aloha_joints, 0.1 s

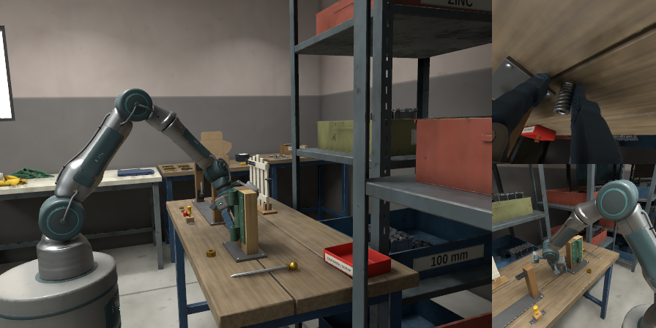R joints -23 29 107 -42 38 94, 604 130 20, 36 -29 -89, 63 77 0, 42. Torso joints 24. Camera 469 -1078 415, 12 99 -12, 99 -13 -3
[-0.394, 0.513, 1.861, -0.726, 0.655, 1.641, 0.46, 0.024]

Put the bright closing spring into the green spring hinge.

[-0.393, 0.515, 1.859, -0.725, 0.656, 1.639, 0.02, 0.024]
